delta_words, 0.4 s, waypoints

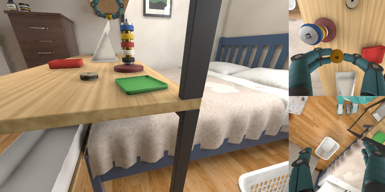R 270 -256 20, 0 100 0, -83 0 56, 126, tips 0 -75 146, 12 74 147, -12 74 147. L -151 -109 603, -1 100 -1, -99 -1 -12, 23, tips 0 22 128, 12 -18 130, -12 -18 130. Base. Head 34 23. Camera 107, 0 39 92, 100 0 0

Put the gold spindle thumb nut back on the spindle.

R right 0 L right 58 up 5 near 7 ccw 13 close 15t500491496i500507497m500508497 B500500500 E499500
